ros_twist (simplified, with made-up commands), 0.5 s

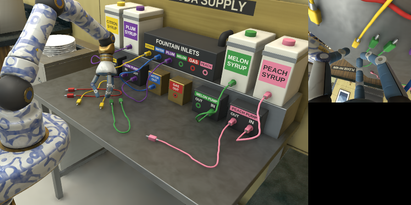R 463 58 59, -36 -35 -86, 65 -76 4, 21, tips 0 -36 146, 8 5 146, -9 5 146. Base. Camera -230 -817 648, 66 57 -49, 67 -74 4

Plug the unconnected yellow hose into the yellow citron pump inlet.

twist: {linear: {x: -0.005, y: 0.008, z: -0.067}, angular: {x: 0.09, y: -0.06, z: 0.30}}
gripper: {position: 0.021}
thumb: {thumb_x: 0.000, thumb_y: 0.000, thumb_z: 0.000}
index: {index_x: 0.000, index_y: 0.000, index_z: 0.000}
middle: {middle_x: 0.000, middle_y: 0.000, middle_z: 0.000}
cmd_vel: {linear: {x: 0.000, y: 0.000}, angular: {z: 0.000}}
